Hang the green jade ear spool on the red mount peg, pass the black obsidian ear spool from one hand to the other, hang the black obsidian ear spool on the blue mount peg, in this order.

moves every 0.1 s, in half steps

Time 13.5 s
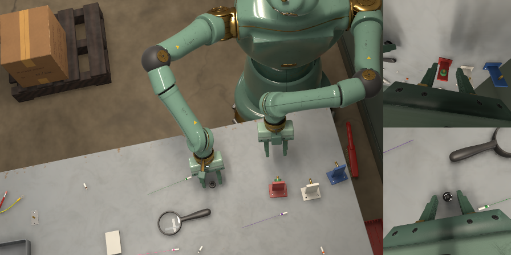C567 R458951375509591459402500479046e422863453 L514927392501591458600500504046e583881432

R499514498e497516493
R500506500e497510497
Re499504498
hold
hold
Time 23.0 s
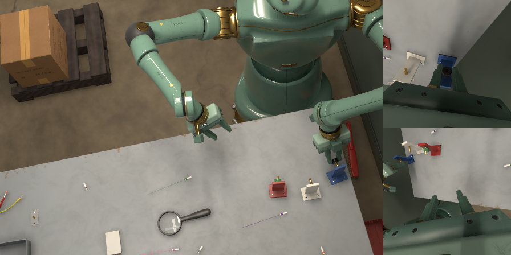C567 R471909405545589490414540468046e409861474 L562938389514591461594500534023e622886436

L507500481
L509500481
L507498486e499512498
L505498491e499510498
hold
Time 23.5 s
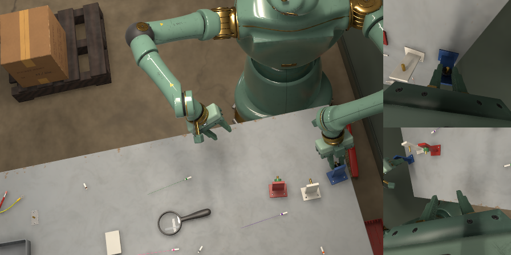C567 R471909405545589490414540468046e409861474 L563938385514591461594500534023e621888436

hold
hold
L501498502500500500523
hold
hold
hold
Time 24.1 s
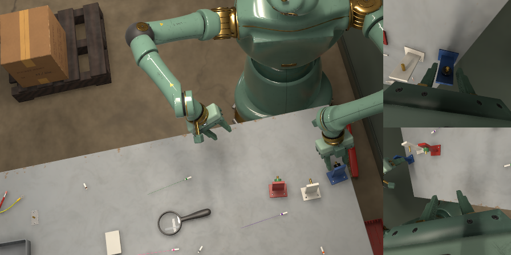C567 R471909405545589490414540468046e409861474 L563938385514591461594500534046e622888436

L496496511
L488492527
L483480545
L481466555
L480452557
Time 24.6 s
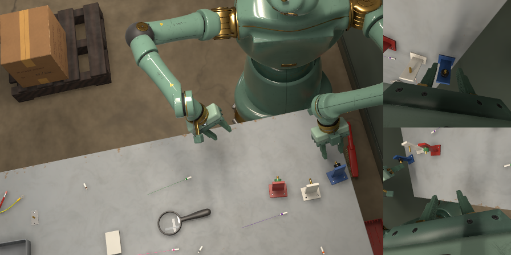C567 R471909405545589490414540468046e409861474 L560934393514591460594500534046e621884436

L480438553
L483440545
L488454532
L495472518
L499488507
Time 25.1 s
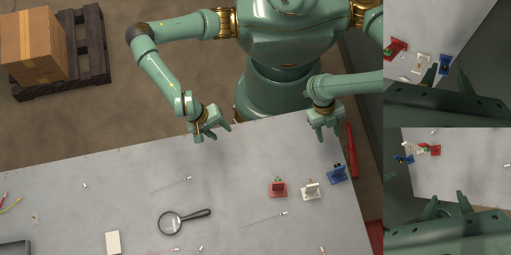C567 R471909405545589490414540468046e409861474 L557920403514591460594500534046e620875438

hold
hold
hold
hold
hold
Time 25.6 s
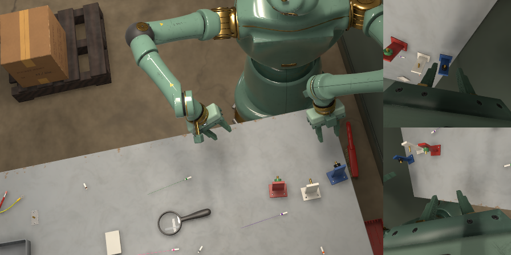C567 R471909405545589490414540468046e409861474 L557920403515591460594500534046e620874438

hold
hold
hold
hold
hold
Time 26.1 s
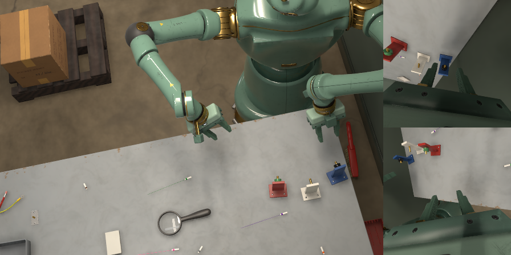C567 R471909405545589490414540468046e409861474 L557920403515591460594500534046e620874438

done
